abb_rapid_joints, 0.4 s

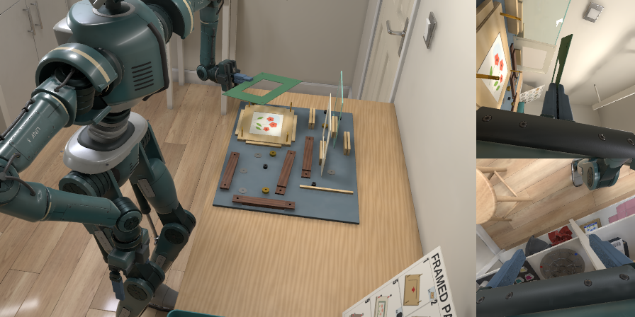R joints 74 87 -125 129 -130 54 -123, 222 -352 16, 0 -1 -100, 1 100 -1, 110. L joints 32 87 -124 90 70 102 -93, 240 472 137, 92 -35 19, -17 7 98, 1. Torso joints 458. Base. Camera 693 -1023 1003, -24 75 -61, 94 33 4
T_ROB_R: MoveAbsJ [73.7,86.5,-125.2,129.3,-129.6,53.9,-122.8], vmax, fine, tool0;
T_ROB_R: g_MoveTo 110.0;
T_ROB_L: MoveAbsJ [32.2,86.8,-124.1,89.6,70.1,101.7,-92.8], vmax, fine, tool0;
T_ROB_L: g_MoveTo 0.9;
Set_torso [458.3];
Set_base [0.0,0.0,0.0];

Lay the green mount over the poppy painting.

T_ROB_L: MoveAbsJ [28.9,82.4,-124.8,91.1,76.3,110.7,-97.7], vmax, fine, tool0;
T_ROB_L: g_MoveTo 0.0;
Set_base [-0.2,0.1,0.0];
